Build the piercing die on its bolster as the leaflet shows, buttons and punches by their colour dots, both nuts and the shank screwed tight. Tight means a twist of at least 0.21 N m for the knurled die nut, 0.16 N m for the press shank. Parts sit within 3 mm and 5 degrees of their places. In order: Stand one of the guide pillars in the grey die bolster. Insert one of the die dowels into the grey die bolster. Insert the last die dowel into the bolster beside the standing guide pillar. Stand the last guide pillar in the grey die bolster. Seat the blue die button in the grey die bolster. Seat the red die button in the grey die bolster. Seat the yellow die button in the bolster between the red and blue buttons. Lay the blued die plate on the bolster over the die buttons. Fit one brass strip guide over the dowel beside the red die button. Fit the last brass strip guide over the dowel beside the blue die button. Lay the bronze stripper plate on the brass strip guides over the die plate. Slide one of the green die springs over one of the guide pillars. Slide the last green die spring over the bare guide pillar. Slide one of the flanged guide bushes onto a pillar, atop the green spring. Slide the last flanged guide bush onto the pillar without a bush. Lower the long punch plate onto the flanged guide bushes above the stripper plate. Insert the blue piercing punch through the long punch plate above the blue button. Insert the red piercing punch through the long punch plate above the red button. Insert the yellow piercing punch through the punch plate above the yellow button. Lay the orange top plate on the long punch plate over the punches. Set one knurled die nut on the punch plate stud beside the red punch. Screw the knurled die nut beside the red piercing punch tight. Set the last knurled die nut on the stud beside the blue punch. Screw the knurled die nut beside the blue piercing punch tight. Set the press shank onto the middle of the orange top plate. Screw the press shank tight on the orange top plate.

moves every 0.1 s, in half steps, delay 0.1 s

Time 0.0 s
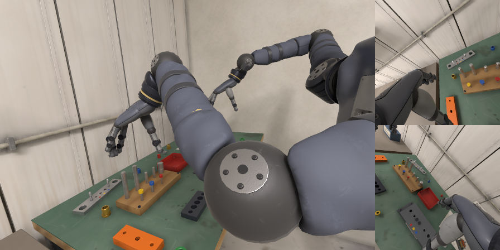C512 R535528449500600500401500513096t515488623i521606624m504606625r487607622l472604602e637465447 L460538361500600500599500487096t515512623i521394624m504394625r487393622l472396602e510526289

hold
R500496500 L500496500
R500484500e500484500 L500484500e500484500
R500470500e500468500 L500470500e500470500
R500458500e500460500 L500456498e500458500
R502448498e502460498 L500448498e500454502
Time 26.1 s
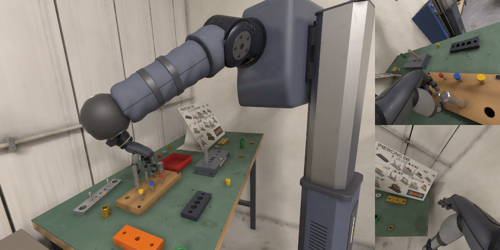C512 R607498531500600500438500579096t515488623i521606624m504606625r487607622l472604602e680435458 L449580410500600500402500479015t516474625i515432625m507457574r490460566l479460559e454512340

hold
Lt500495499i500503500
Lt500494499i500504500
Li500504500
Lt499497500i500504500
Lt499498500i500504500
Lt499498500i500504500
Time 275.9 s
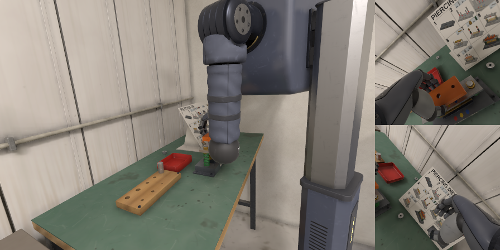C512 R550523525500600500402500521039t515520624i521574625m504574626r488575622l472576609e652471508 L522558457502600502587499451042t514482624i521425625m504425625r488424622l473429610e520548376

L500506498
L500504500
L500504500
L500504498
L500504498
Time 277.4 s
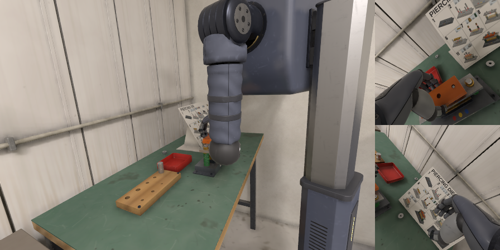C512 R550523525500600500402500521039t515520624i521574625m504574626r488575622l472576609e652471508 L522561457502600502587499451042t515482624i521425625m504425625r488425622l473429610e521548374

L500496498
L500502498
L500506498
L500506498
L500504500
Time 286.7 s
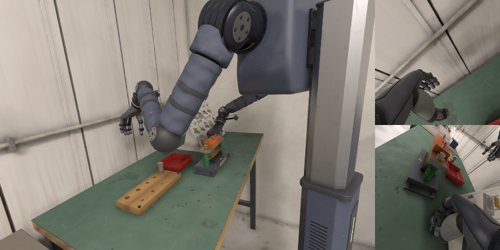C512 R534593508500600500426500433011t515528624i515565625m506544569r490540561l479540555e617507507 L430548454500600500587500451059t515490625i521416626m504416626r488416622l472414610e478535374

hold
R500494500m500500497r500501497l500501498
R500476500500496498500e502482511
R500454498500492500500m500500497r500501498l500501498e505470517
R499432496500486500500
R498414491500478500500
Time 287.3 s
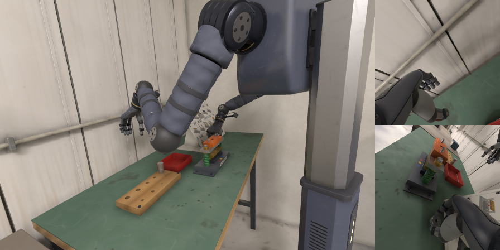C512 R534587508500600500428500431011t515528624i515565625m506544565r490541558l478541552e617504509 L430548454500600500587500451059t515490625i521416626m504416626r488416622l472414610e478535375

R495400487500474500500m500501498r499501499l500501499
R492396478500472500500
R489398463498472500500e490456518
R484408448498470498500
R478424428500470498500
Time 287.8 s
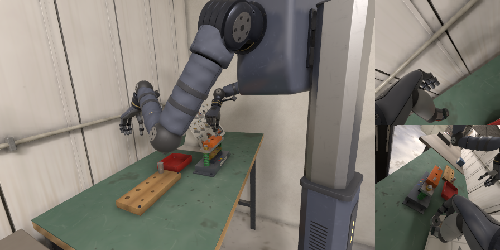C512 R533564504499600501444500417012t515528624i515565625m507545563r490542556l478542551e618492514 L430548454500600500587500451059t515490625i521416626m504416626r488416622l472414610e478535375

R471444412500472500500
R469470402498472500500
R469488395498470500500e437504497
R469498393498470500500e430506494
R469500393500472500500
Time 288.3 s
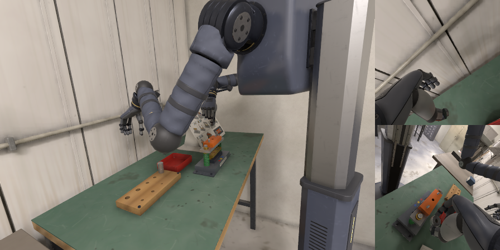C512 R527549481500600500469500405012t515528624i515565625m507545563r490542556l478542551e606490515 L430548454500600500587500451059t515490625i521416626m504416626r488416622l472414610e478535375

R469504395500472500500
R471510402500474500500
R474516417500478500500
R481522437500482500500
R489528463498486502500
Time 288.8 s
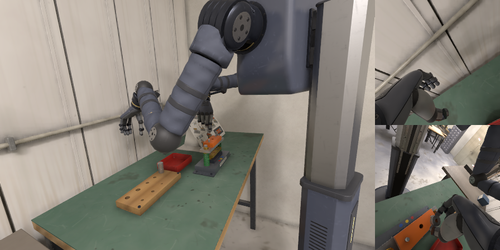C512 R518551452500600501497501400012t515528624i515565625m507545563r490542556l478542551e586494510 L430548454500600500587500451059t515490625i521416626m504416626r488416622l472414610e478535374

R497528483498492502500e488510491
Re495502497
hold
R500500500
hold
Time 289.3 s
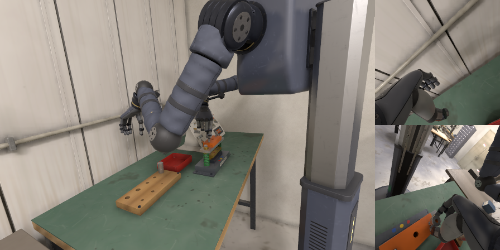C512 R517556446500600500504500400012t515528624i515565625m507545563r490542556l478542551e581496507 L430548454500600500587500451059t515490625i521416626m504416626r488416622l472414610e478535374

hold
R500502500
R502504500
R502506500
R502508500
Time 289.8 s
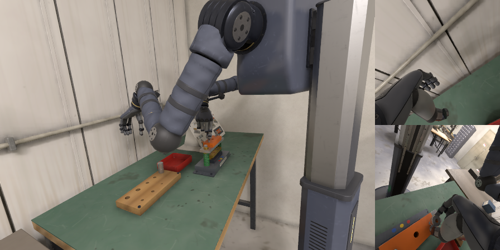C512 R517557446500600500503500400012t515528624i515565625m507545563r490542556l478542551e581497507 L430548454500600500587500451059t515490625i521416626m504416626r488416622l472414610e478535374

R500508500
R500506500
R500504500
hold
hold
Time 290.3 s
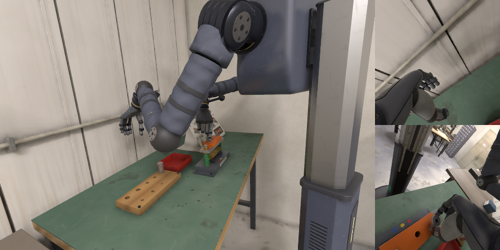C512 R517559446500600500503500400012t515528624i515565625m507545563r490542556l478542551e581498506 L430548454500600500587500451059t515490625i521416626m504416626r488416622l472414610e478535374

R500502500
R500504500
R500506500
R500506500
hold
hold
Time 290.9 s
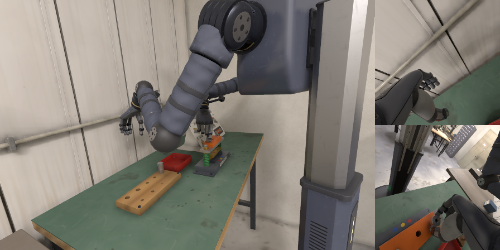C512 R517560447500600500503500400012t515528624i515565625m507545563r490542556l478542551e582499506 L430548454500600500587500451059t515490625i521416626m504416626r488416622l472414610e478535374

R500502500502540500500
R500502500502582500500
R502500498500596500500t500513497i502488497r500501499
R502500498498598502500e577546496
R500500500500596502500e575574475
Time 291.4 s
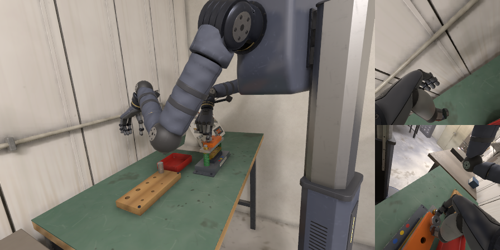C512 R517560446501600501457501410012t514528624i515565625m507545563r490542556l478542551e591499509 L430548454500600500587500451059t515490625i521416626m504416626r488416622l472414610e478535374

R500500500500596500500
R500502500500596500500t504512497
R500502500502598500500t505512497
R500500500502600500500
R500500500502600500500
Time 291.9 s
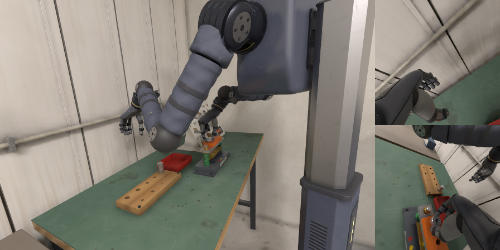C512 R517560446501600500403501478012t513528624i516565626m507545563r490543556l478542551e605518500 L430548454500600500587500451059t515490625i521416626m504416626r488416622l472414610e478535375

R500500498502600500500
R500500498502600500500
R500500498502598498500e448554405
R500500498502596498500
R500500498502582498500
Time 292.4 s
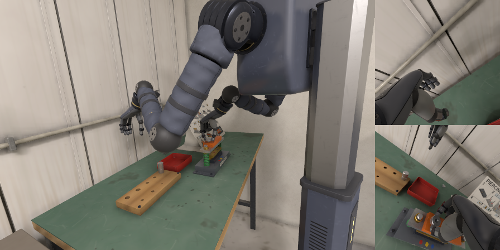C512 R517560447500600499424500565012t514528624i516565626m507545563r490543556l478542551e599536477 L430548454500600500587500451059t515490625i521416626m504416626r488416622l472414610e478535375

R499498496500562498500e481542376
R498498498500552498500e501544341
R503498496500548498500e497526348
R503500496502530498500e495508407
hold
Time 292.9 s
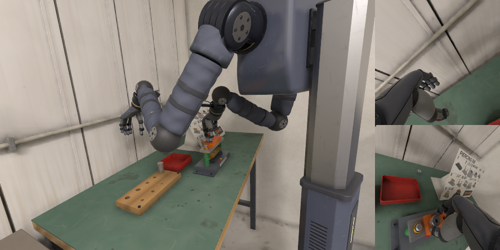C512 R517560447499600499474501596012t514528624i516565626m507545563r490543556l478542551e594546443 L430548454500600500587500451059t515490625i521416626m504416626r488416622l472414610e478535375

R500500498500502498500
hold
Rt503509498i501490497
Rt501503499i500496499
Rt499499500i500501500
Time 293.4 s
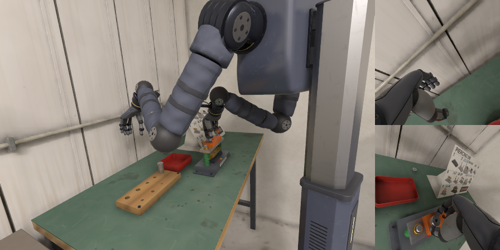C512 R517560447500600500479500598012t515529624i516566626m507545563r490543556l478542551e594546439 L430548454500600500587500451059t515490625i521416626m504416626r488416622l472414610e478535374

Rt499498500i500502500
Rt500496500i501502500
Rt500495500i500503500
Rt501495500i500504500m500499505r500499502l500500502
Rm500498507r500498506l501498505
